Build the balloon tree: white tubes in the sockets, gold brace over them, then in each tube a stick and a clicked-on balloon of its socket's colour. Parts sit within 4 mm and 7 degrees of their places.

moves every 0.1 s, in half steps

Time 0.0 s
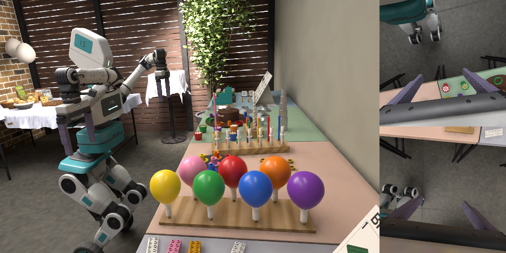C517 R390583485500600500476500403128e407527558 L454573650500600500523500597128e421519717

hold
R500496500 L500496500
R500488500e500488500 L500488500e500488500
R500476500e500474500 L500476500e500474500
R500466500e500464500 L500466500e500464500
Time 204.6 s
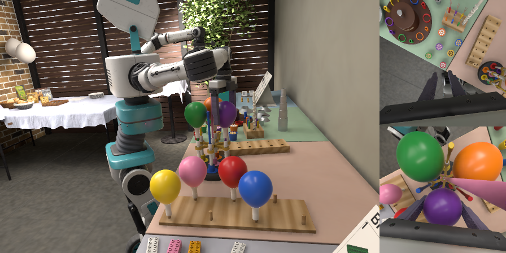C517 R530577518500600500569500573099e507513447 L511548641499600500547500412036e445488675

hold
R500502500500500500509
hold
hold
R500504500500500500529
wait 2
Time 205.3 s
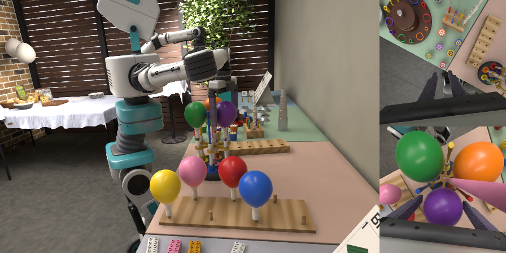C517 R530577518500600500569500573128e507513447 L511548641499600500547500412036e445488675

hold
hold
hold
R517498487500496500500 L496502499496496501500
R536496474500492500500 L492504497489492503500
R563490464500490500500 L489506494480486504500
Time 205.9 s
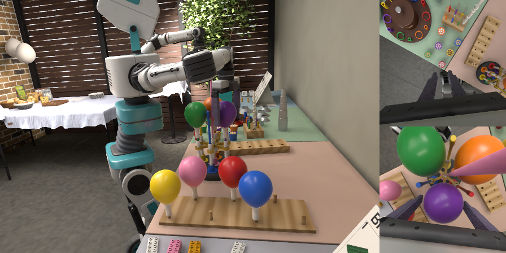C517 R532577516500600500567500574128e506514446 L510548641499600497549498413036e444489676

R585482461500488500500 L485508493476482503500
R595478460500484500500 L485510495472480501500
R598474465498484499500e517480518 L484510492470478503500
R594474470498486499500 L484510492470478503500
R586476476499486497500 L485508493470480501500
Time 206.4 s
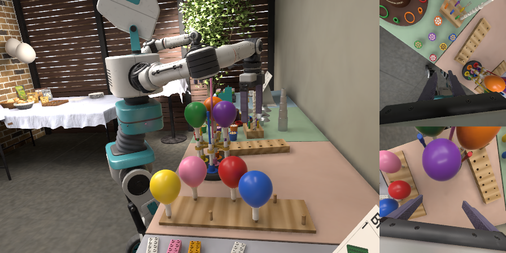C517 R556572507499600500557501582128e510511450 L507551639499596473564479426036e436496684

R565484482499490497500 L487506494471480499500
R544488487499494497500 L487508494472478497500
R523494493 L487506496472478495500
R507498498 L485506495472480495500
L487506494472480495500
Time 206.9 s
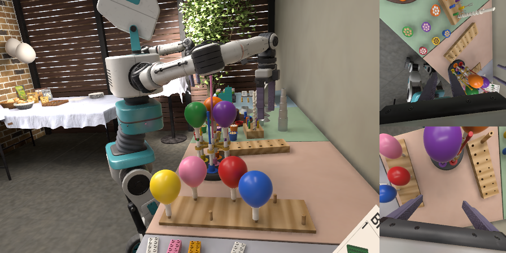C517 R568568503499600500552501586128e513510453 L503553638511584447576458450036e422506691

L489506494471478492500
L491504497473480491500
L488506498475482492500
L486508497477484492500
L481512500483486494500
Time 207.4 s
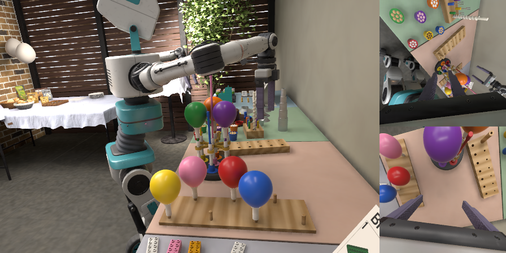C517 R568568503500600500552501586128e513510453 L499554637528567432579444477036e406515693

L477514501491492497500
L474516502
L483512501
hold
hold
